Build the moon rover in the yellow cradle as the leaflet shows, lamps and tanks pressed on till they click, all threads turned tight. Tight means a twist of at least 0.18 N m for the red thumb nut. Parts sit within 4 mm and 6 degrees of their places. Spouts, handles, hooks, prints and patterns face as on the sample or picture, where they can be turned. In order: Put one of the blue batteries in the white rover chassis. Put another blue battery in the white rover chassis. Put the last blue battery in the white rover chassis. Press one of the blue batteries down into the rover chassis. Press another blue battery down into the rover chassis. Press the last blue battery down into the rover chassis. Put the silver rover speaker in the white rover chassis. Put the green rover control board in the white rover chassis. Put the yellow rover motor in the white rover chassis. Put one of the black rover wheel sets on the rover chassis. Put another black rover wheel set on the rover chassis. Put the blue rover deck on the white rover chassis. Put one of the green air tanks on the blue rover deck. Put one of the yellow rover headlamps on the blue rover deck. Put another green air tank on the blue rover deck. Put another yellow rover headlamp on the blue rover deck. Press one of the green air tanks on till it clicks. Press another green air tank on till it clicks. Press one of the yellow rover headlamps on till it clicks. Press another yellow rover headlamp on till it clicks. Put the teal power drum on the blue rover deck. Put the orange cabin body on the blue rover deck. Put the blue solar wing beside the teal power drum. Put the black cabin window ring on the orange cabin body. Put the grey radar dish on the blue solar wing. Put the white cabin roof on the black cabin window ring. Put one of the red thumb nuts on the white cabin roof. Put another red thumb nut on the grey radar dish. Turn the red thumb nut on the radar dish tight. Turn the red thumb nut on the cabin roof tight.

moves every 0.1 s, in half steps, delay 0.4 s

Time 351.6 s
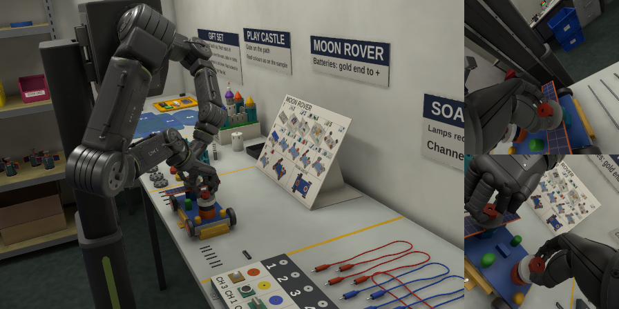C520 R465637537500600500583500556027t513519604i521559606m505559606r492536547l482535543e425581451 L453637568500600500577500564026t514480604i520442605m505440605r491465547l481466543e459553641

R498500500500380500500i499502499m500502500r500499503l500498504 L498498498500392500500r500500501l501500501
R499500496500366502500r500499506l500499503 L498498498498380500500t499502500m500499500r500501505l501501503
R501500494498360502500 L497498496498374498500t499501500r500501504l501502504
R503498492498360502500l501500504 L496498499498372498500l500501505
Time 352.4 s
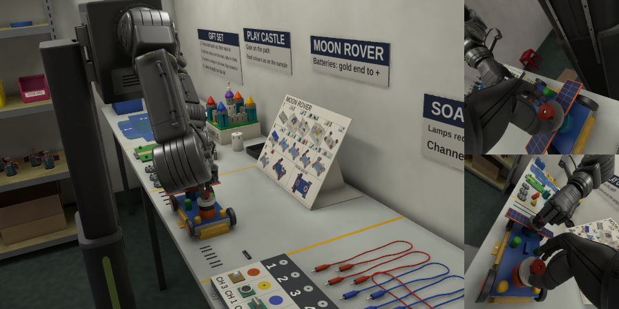C520 R465637537501600499484501599036t513515605i520564605m505563606r492534554l482533547e475575443 L453637567499600500484500599035t513485604i520437605m505437605r492466551l482467547e428562653

R500496500501390504500t500503500i500497500m500497500 L501500504502370498500r500500501e383560413
R500496500498412502500t500505500i500495500m500494500 L498498502502382498500l500500501
R500498500498434502500t500505500 L498498502502398498500t500497500i499502500m500502500r500501502
R500498500498458500500t500505500i500495500m500495500 L498498500502418498500t500495500i499505500m500504500
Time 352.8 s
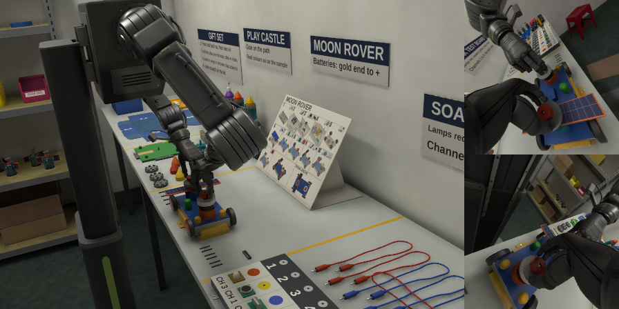C520 R465637537501600500419501559036t513515605i520564605m505563606r492534555l482533550e497571456 L453637568498600499422499563035t513485604i520437605m505437605r492465554l482467549e400573646

R500498500500484500500t500502500i500499500m500498499 L496500501504438497500m500504500
R498500498500520500500t500506498i499497499m500496498r500500499l500500499 L496500499504460499500t500496500i500504500m500504500
R498500498500556500500t500511497i499495498m500494497r500500497l500500498 L498500498502484500500t501500500i501500500m500499500
R498500498500590500500t500512497i499494499 L498500498502518500500t501495499i500503499m500502499r500500499l500500499e513492522
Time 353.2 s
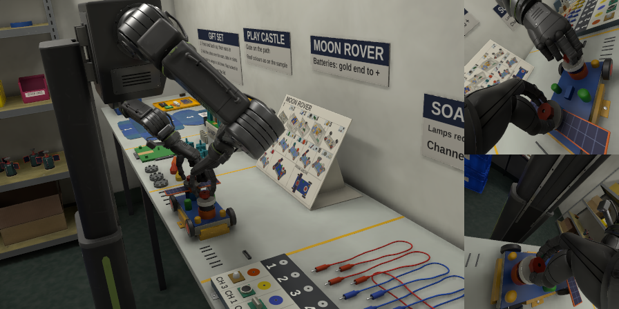C520 R465637537500600500402500520027t513519605i520559605m505559606r492534555l482533550e503571466 L453637568499600498400499507031t513483604i520439605m505439605r492466555l482467550e387581632

R498498498500614500500t502513497m500493498l500500498 L498500498500552500500t501489497i499506498m500505498r500500497l500500498
R498498498502628500500t503515496i499494499m500493498r500500498l500500498 L498500500500584500500t501484496i499507498m500507498l501500498
R498498498502634500500t504516495i499493498m500492497r500500498 L498500500500604500500t501484496i499507499m500507498l501500498
R498498500502634500500t504516496r500500498l501501498e372522419 L498498502500618500500r500500498l501499498
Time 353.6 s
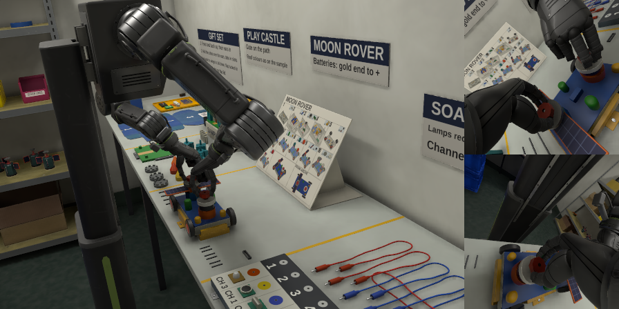C520 R465637537500600500409500542024t511521604i520558605m505558605r492534553l482533548e500571461 L453637568500600500400500493027t513481604i520441605m505440605r492466556l482467550e385583628

R498498500504636499500r500500498 L498498502500622500500t500484496i499507499m500507498r500500498
R498498500504636499500r500500498l500500498 L500498502498624500500r500500498l500500498e626436580
R498498498504638497500 L500498500498624500500r500500498l500500498
R498498498502638498500m500494498r500501498l500500498 L500498500498624500500
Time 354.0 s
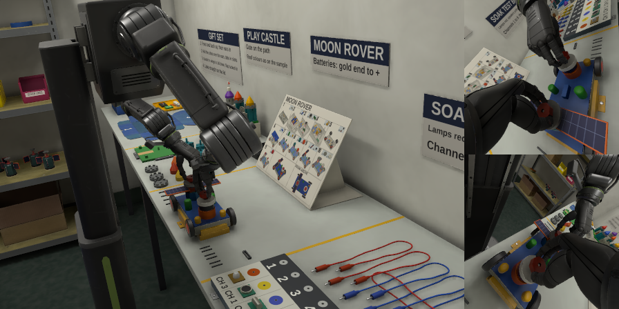C520 R465637537500600499461501592024t512521604i520557605m505557605r492534551l482534546e486572447 L452637568500600501411499545023t514479604i520444605m505442604r492466553l483467547e394576642

R498498498500636498500 L500498502498624500500t500483495i499505499r500500498l500500498
R499498496500624498500e302522555 L500498502498626500500
R499498496500604498500t506518495i500495499r499501499l500501500 L503498504498626500500
R497498496500570498500 L505500503500626502500i500503499m500504499r500499499l500499499
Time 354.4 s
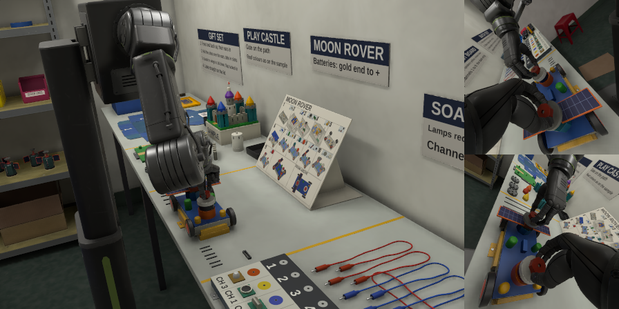C520 R465637537499600500536500593024t511520604i519556605m505556604r492534549l482534544e456579442 L452637568500600501462499592023t513480605i520445605m505444604r492466550l482466545e416566652

L504498501500622502500
R498498498 L504498499500612502500
L502498498500594502500t498484495i499506498m500506498r500499499l500499499
Rt505513496r500501499 L499498496500564500500
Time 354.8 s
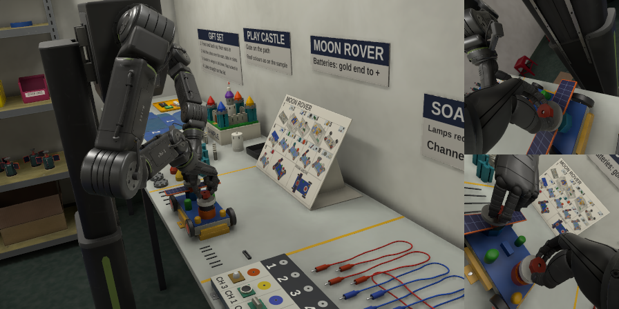C520 R465637537499600500583501556024t511521604i520557605m505557605r491535547l482535543e428581451 L452637568501600500532500595022t514479604i520445605m505443604r492466549l482466544e447554650

Rt504510498i499495499m500495499 L499498496
Rt504511497
Rt504514496i499494498m500494498
Rt504516495i499493498m500493497 Lt496484496m500507498r499499499
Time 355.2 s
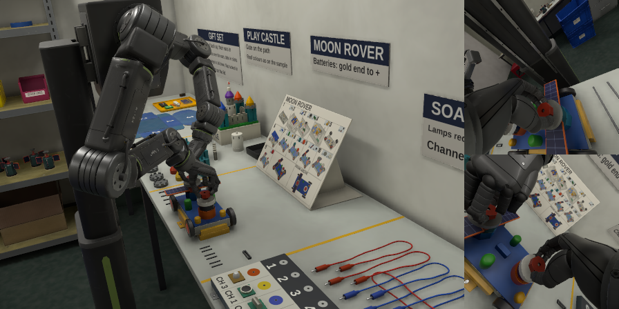C520 R465637537500600500586500551024t512521604i520558605m505557605r491535547l482535543e425581452 L453637569500600500577500564022t515478604i520444605m505442605r492465547l482465543e461551640

Rm500492497
R498498500500496500500t502508498i499496499m500496499 L499498496500496500500t498492498i499503499m500504499
R498498500500490500500t500499500i500500501m500500501 L499498496500490500500t501500500i500500501m500501500r501501501
R498498500500482500500t500499500i500501500m500501500 L499500496500482500500t500501500i500499500m500499500
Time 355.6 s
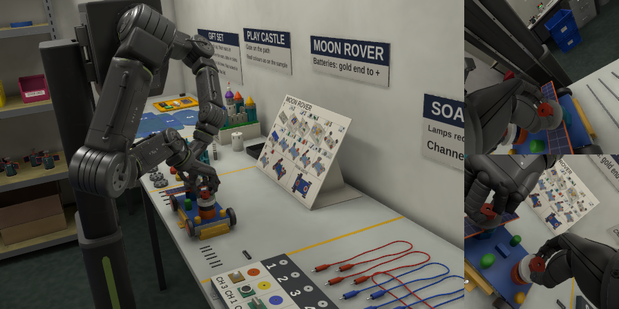C520 R465637537500600500586500551024t513521604i520558605m505557605r491536547l482535543e425581452 L453637569500600500580500559022t515478604i520444605m505442605r492465547l482465542e462551639

R498498500500478500500t500498500i500502500m500502500 L499500496500478500500t500501500i500499500m500498500
R498500500500466500500t500498500i500502500m500502500 L498500498500466500500t500502499i500498499
R498500500500450500500t500497500i500503500m500503500 L498500498498448500500t500502500i500497500m500497500
R500500500500426500500i500502500m500503500 L498500498498422500500t500503500i500497500e420520551
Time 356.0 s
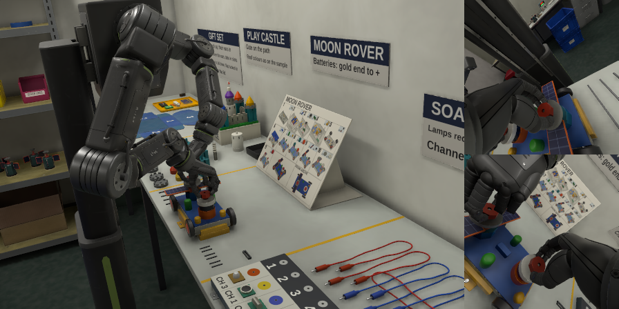C520 R465637537500600500584500554027t513519604i520559606m505558606r491536547l482535543e427581451 L453637568500600500578500563025t515480605i520442606m505441605r492465547l482465542e461551640

R498500498500404500500m500503500r500500501l500500501 L498498500500400500500t500502500
R500500498500388500500r500497503l500499503 L498498500500384500500l500500501e363542557
R499498496500382500500i500501500r500498505l500499502 L498498498498376500500t499500500r500500501
R501498496500380502500r500499503l501498504 L498498498498372498500t499500500i500499500l500501502
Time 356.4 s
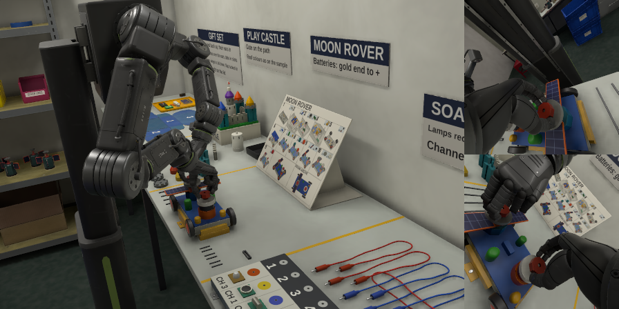C520 R465637537500600500567500575032t513517604i520562605m505562606r491536547l482535543e438581446 L453637568500600500558500582031t515483604i520439605m505438605r492465548l482465542e455552645

R501498496500378502500r500500502 L496498503500370498500r499501505l500501503
R501500496500378502500r500500502l501499503 L497500505500368498500t499500500
R501498496500378502500 L499500504502368498500l500500502
R501498496500378502500r500500502 L499500504502368498500r500500501
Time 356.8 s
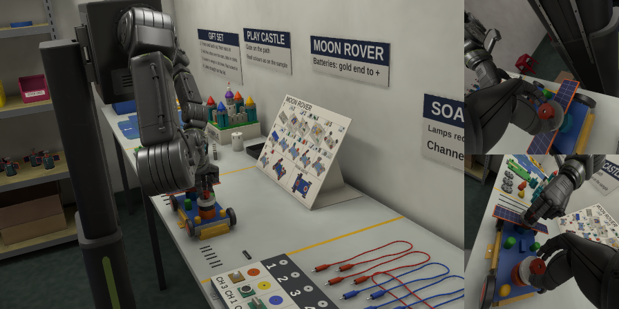C520 R465637537501600500507500600034t513516604i520563605m505563606r491534551l482534546e467576442 L453637567499600500493500600033t514484604i520438605m505438605r492465548l482465543e431561653

R502498498498378502500r500500502l500500501 L501498504502368498500m500499500r500500502l500500501e373560416
R502498500498384502500l500500501 L499498504502376498500l500500501
R500496500498396502500 L498498502501390496500l500500501
R500496500500414502500t500504500i500495500m500494499r500500501 L498500502502408498500t499495500i500505500m500505500r500500502l501501503
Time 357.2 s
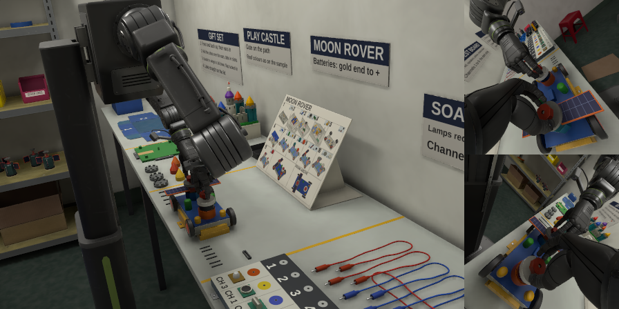C520 R465637537501600500441501581035t513516604i520563605m505563606r492534553l482533549e491571450 L453637568499600500428499569034t513484604i520437605m505438605r492466553l481466546e402572647

R498498500500430502500 L498500500502426498500m500505500
R498500500498450502500i500495500m500494500 L496500501502448500500i500505500m500505500l501501502
Rt500503500i500496500m501500500 L496500499502470500500t500499500i499500500m500500499e490514469
R500500498498502500500t500502500i500498500m500499500 L498500498502500500500t501494499i499503499m500503499r500500499
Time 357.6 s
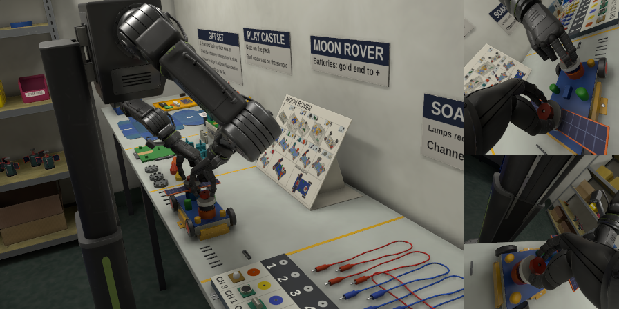C520 R465637537501600500406501533033t513517604i520562605m505562606r492534555l482533550e502570463 L453637568499600499401500512032t513483604i520438605m505438605r492466555l482466548e387581633

R498500498500538500500t500509498i499495499m500496498r500500498l500501499 L498500498502534500500t502487497i499506499m500507498r500500497l500500498
R498500498500574500500t501515496i499492498m500492497l501500498 L498500498502568500500t502483496i499509498m500509498
R500500498500606498500t502516496i499492498m500492497r500500497 L498498498500596500500l501500498
R498498498502626498500t503517496i499491498m500491498l501500498 L498498500500614500500t500483495i499509498m500508497r500500498l501500498
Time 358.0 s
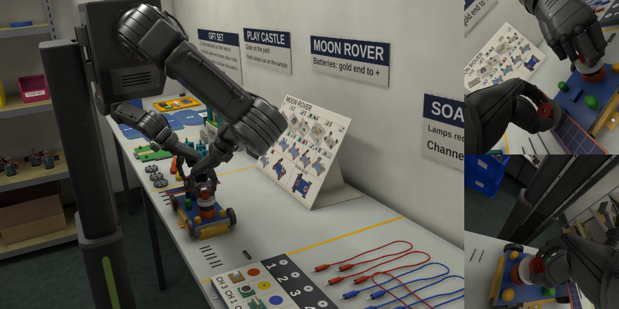C520 R465637537500600500401500514027t513519604i520559606m505559605r492534555l482533550e505571469 L453637568500600499400500490027t512480604i520441605m505440605r492466556l482467550e384584627

R498498498502634500500r500500498l500500498 L498498500498622500500r500500498e598438598
R498498498504636499500r500500498l500500498 L498498500498624500500i499508498r500500498l500500498
R498498498504638499500t504517495r500500498l500500498 L500498500498624500500i499507498r500500498l500500498
R498498498504638499500 L500498500498624500500
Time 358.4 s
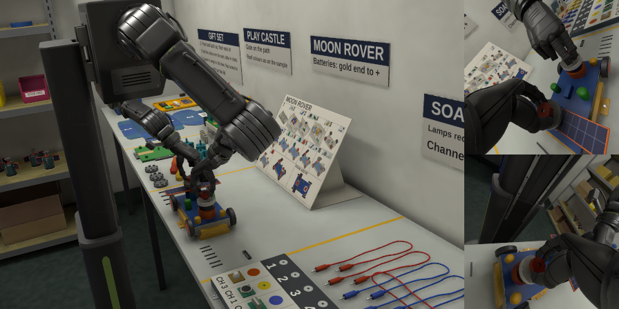C520 R465637537501600499421501561024t512521604i521557605m505557605r492534552l483533548e498570456 L453637568500600501407499537023t513479604i520443605m505442605r492466553l483467547e392578639

R498498498502640500500r500500498l500501498 L500498500498624500500r500500498l500500498
R498498498502640500500 L500498500498624500500
R498498498502642498500 L500498502500624500500
R497498496501634496500t506519495m500494497r500501499l500501499 L500498502500626500500i499505499m500506498r500499499l500499499
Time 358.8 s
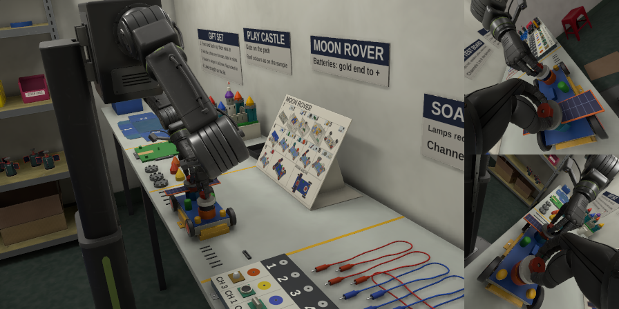C520 R465637537500600499486501599023t512520604i521556605m505556605r492533550l482533545e478573443 L452637568500600501454499589023t512480604i520444605m505443604r492467550l482467545e412568652

R497498494499620496500 L500498502500626502500
R497498494500590498500 L500498502500618502500
R497498496500554498500 L500498500500606502500
Ri498491497m499492497r500501499 L500498498500580502500t499482495i499507498r500499499l500499500
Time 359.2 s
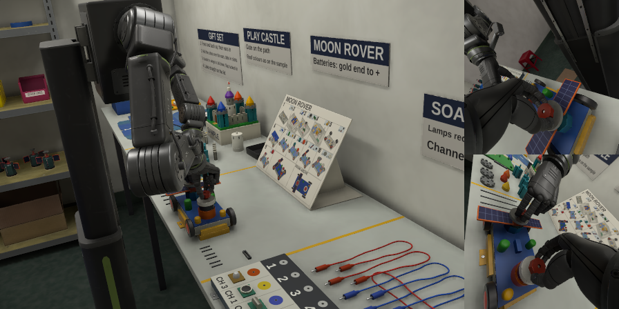C520 R465637537499600500560500580023t511519604i520555605m505556605r492534549l482534544e446580444 L452637568501600500523500597023t513480604i520445605m506444604r492466549l482467544e441557651

L500498498500548502500
Rt504514497i498492498m500493498
Rt504512497i499493498m500495498r499501499
Rt503512497 Lt498483495m499508497r499499499
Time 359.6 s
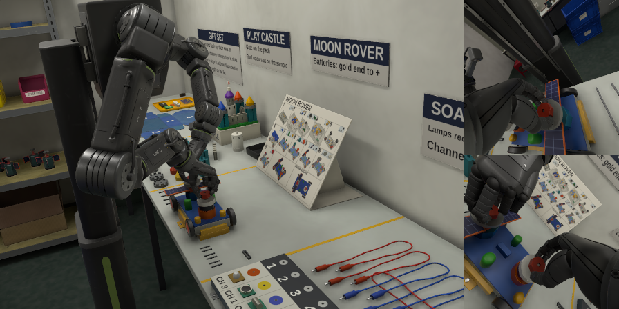C520 R465637537500600500586500551023t513521604i521557606m505557605r492535548l482535543e428582451 L453637568501600500575500567023t514479604i520444605m506443605r492465548l482466543e459553642

hold
Rt502509498i499495499m500496499 Lt498487497i499506499m500506498
R498498500500492500500t501503500i500498500m500499500 L497498496500492500500t500496499i500502499m500502499r501500500
R498498500500484500500t500499500i500501500m500501500 L497498496500486500500t500501500i500499500m501500500
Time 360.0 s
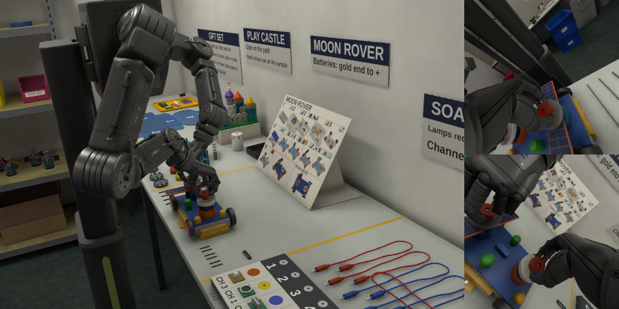C520 R465637537500600500586500550024t514521604i520558605m505557605r491536547l482535543e428582451 L453637569500600500580500559023t513479604i520443605m505442605r491464547l482465543e461553640

R498500500500480500500t500499500i500501500m500501500 L500498498500480500500t500501500m500499500
R498500500500474500500t500498500i500502500m500502500 L500498498500474500500t500501500i500498500m500498500r500501500
R498500500500458500500t500498500i500502500m500502500 L498500498500458500500t500502500i500497500m500497500e473498526
R498500500500438500500t500496500i500504500m500504500 L498500498500438498500t500503500i500496500m500496500
R500500500500416500500i500503500 L498500500500414498500m500498500
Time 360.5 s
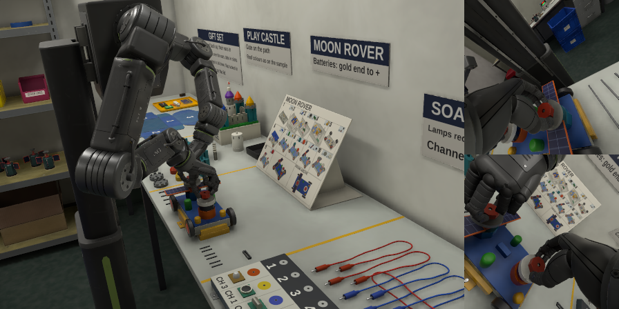C520 R465637537500600500583500556027t513519605i520559606m504558605r491536547l482535543e430582450 L453637568500600500577500564026t513481604i521442605m506441605r492464547l482465543e459553641

R500500498500398500500t500498500r500500501l500499503 L498500500500394500500m500499500r500500501l500501502
R498498498500386500500m501501500r500498505 L498498498498384500500i499499500r500501505l500502503
R499498496500380500500t499500500r500499504l501498503 L495498497496378501500l501502503
R499498494498380502500r501498504l501499504 L496498499498376498500t499501500l501501504
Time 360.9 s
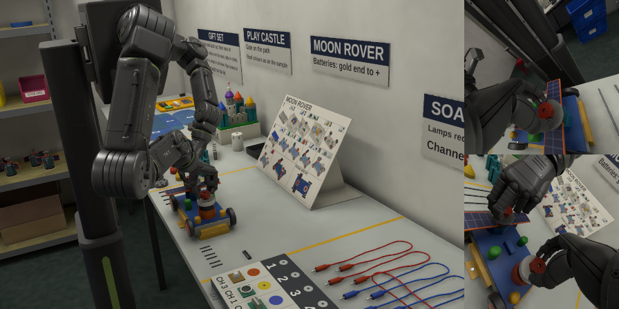C520 R465637537500600500561500579034t513516605i520563606m505562605r491536547l482535543e443581444 L453637568500600501552499585033t513483604i521438605m506437605r492465547l482465543e453553646

R501500494498380502500r501498503 L496498503500376498500
R501498496500380502500r500499503 L499500506502376498500r500500502
R503498495500378502500l500500501 L499500506502374498500t501499500l500500501
R504498497500378502500l500500501 L499500506502374498500l500500501
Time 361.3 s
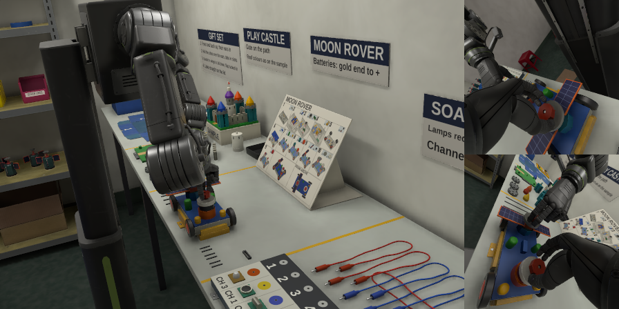C520 R465637537501600500499500600035t513515605i520563606m505563605r491534551l482533547e472575442 L453637567499600500488500599035t513485604i520437605m506437605r492466552l482467547e429561653

R502498500498380502500r500501501 L499500504502376498500r499500502l500500501
R500498500498390502500 L501498504502386498500l500500501e406552418
R500496500498404502500t500503500i499496500m500497500 L498500502502402498500t500497500i500503500m500502500
R498496500500422502500t500505500i499494500m500495500r500500501 L498500502502420498500t500495500i500505500m500505500
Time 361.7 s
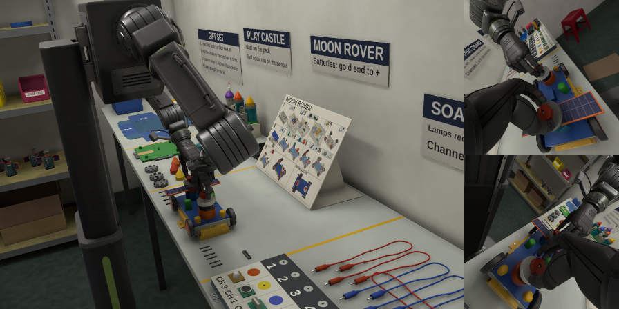C520 R465637537501600500436501577035t513515605i520563606m505563605r492533554l482533549e494570451 L453637568499600499426499567035t513485604i520437605m506437605r492466554l482467549e402572647

R498498500500440502500t500505500i500494500m500495500 L498500500502438498500i500505500
R498500500500462502500t500505500i500495500m500495500 L498500500502460500500t500496500i500505500m500505500
R500500498498486500500t500502499i500497499m500498499 L496500499502484500500t500499500i500501500m499500500
R500500498498522500500t500509498i499494498m500496498r500500499l500500499 L498500498502522500500t500493499i499503499m500503499r500500499
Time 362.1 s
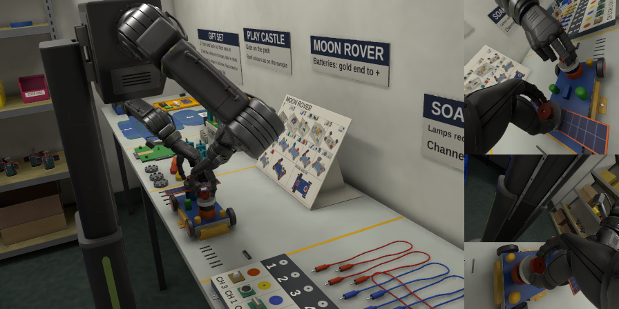C520 R465637537501600500404500530030t513517605i520560606m505560605r492534555l482533550e504569465 L453637568499600499401500515030t513483604i520440605m506439605r491466555l482467550e389580635

R498500498500556500500t501515496i499491497m500493497r500500497l501500498 L498500500502558500500t501486496i499506498m500506497r500500497l500500498
R498500498500590500500t502518495i499491497m500492497 L498500500502594500500t501483495i499509498m500509497l501500498e560456587
R498498498500616500500i499491498m499492497l501500498 L498500500500618500500
R498498498500630500500r500500498l500500498 L498498500500632500500t500483496i499509498m500509498r500500498l501500498
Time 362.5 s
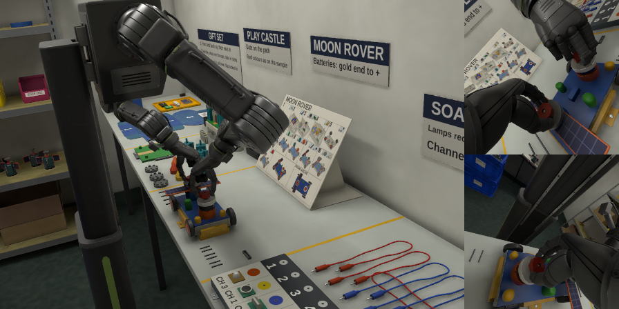C520 R465637537500600500402500518026t512520604i520558605m505558605r492534555l482533550e505570468 L453637568500600499400500502026t513481605i520442605m505441605r491466555l482467550e386582631

R498498498502636500500t504517495r500500498 L498498500498636500500i499508498r500500498e637430584
R498498498504636499500m500493498r500500498l500500498 L498498500498638500500t501483495r500500498l500500498
R498498498504638499500 L498498500498638500500i499506498r500500498l500500498
R498498498504638499500t504517495r500500498l501501498 L500498500498640500500
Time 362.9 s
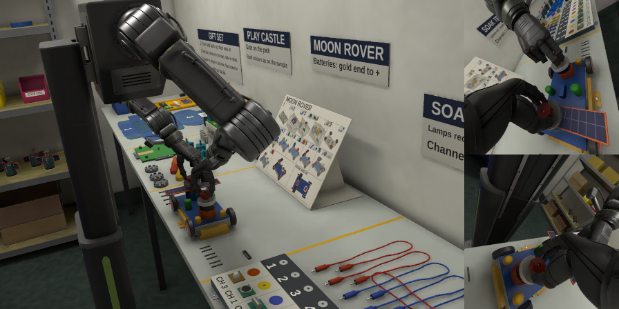C520 R465637537500600499428501569023t511521604i520557605m505557604r492533552l483533547e497569454 L453637568500600501419499559023t513479604i520444605m505443605r491466552l483467548e399574645

R498498498502638498500 L503498504500640500500m499506498r500499498l500499498e714412485
R498498498502640498500 L503498506500640500500e684432461
R497498496502638498500t506518495r500501498l500501499 L503498506500636500500
R497498496500626498500 L500498502498624502500t498481495r500499499l500499499
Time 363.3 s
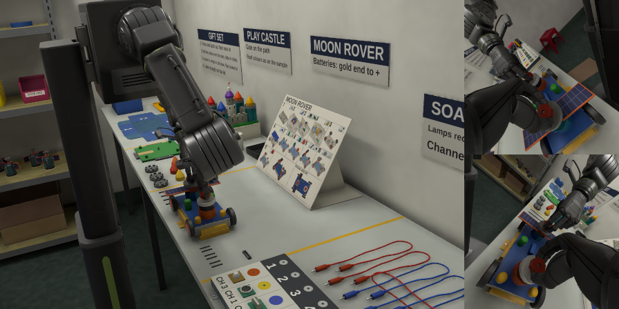C520 R465637537499600499497501600023t511520604i520556605m505556604r492533550l482533545e476574443 L452637567500600500485500599023t513481604i520446604m506445605r492467550l482467545e427562653

R497498496499606496500 L500498500498606502500
R498498498500572498500 L500498498498572502500t497483495r500499499
R498498498500538498500t505518495i498491497r499501499l499501499 L500498498
hold
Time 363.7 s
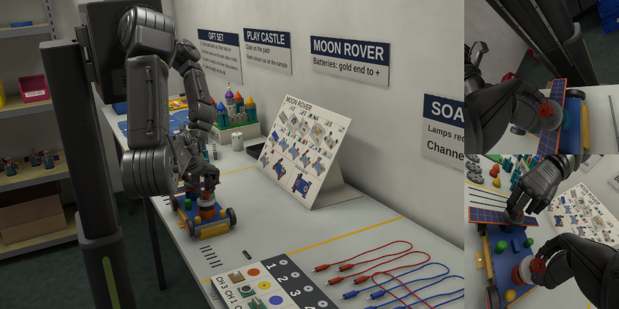C520 R465637537499600501567500575023t511520604i520556605m505556605r492534548l482534544e444581445 L452637568501600500558499581022t515479604i520444605m504444605r492465548l482466544e453554646

Lt496483495m501508497r500499499
hold
hold
R498498500500492500500t502509498i499495499m500497499 L499498496500494500500t499491498i500504499m500504498
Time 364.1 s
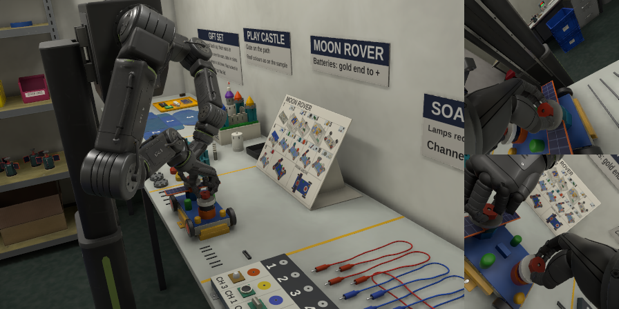C520 R465637537500600500586500551023t513521604i520557605m505556605r491535547l481535543e431583451 L453637568500600499580500560023t515479604i520444605m504443605r492465547l482465543e460553640

R498498498500486500500t499500500i500499500m500499500 L499498496500486500500t501500500i499500500m499500500r500501500
R498498498500480500500t500499500i500501500m500501500 L499498496500480500500t501501500i500499500m499500500
R498498500500474500500t500498500i500501500m500502500 L500498498500474500500t501501500i500498500m499499500
R498498500500458500500t500498500i500502500m500502500 L500500498500456500500t500502500i500498500m500498500
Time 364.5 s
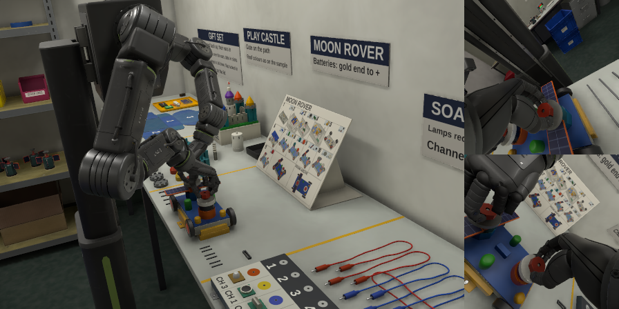C520 R465637537500600500586500551024t513520604i520557605m505556605r491535547l481536543e431583451 L453637569500600500580500560023t513479604i520444605m506443605r492464547l482465543e460553640

R498500500500438500500t500497500i500502500m500503500 L498500498500436500500t500502500i500497500m500497500
R498500500500414500500i500503500m500503500 L498500500500410500500t500504500i499497500m500497500
R498500498500394500500r500500501l500499502 L498498500500392500500t500503500m500497500r500500501l500500501
R500500498500384500500m500502500r500499505l500499503 L498498498500380500500t499501500r500502502
